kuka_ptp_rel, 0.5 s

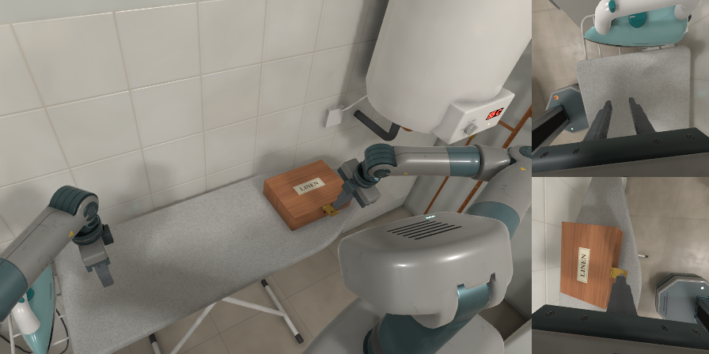R joints 70 91 -77 138 -111 75 -30, 426 -458 1001, 30 -5 -95, -94 16 -31, 0. L joints 83 36 -84 96 -96 92 -41, 636 191 991, 0 -1 -100, 98 -17 0, 40. Torso joints 768. Base. Camera 54 250 1827, 50 -51 -70, -65 -75 8

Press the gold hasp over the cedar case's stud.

R: PTP_REL {A1 -2.35, A2 -1.01, A3 -1.88, A4 -0.53, A5 -3.70, A6 -2.17, A7 2.03}
